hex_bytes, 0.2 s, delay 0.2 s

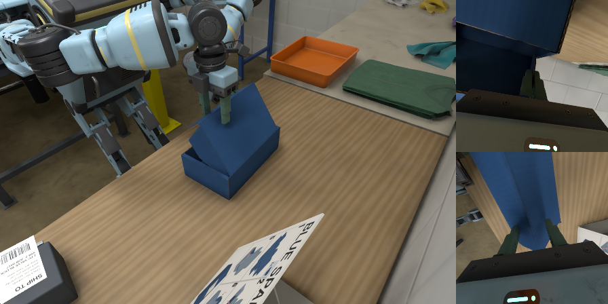R -44 401 576, 2 100 -3, 75 -3 -66, 53. L 43 472 712, 75 35 -56, 58 4 81, 3. Base. Camera 595, -2 68 74, 100 4 0

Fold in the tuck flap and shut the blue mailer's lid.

7FB80580F6AC7F580091D800800800800800800F50800800800
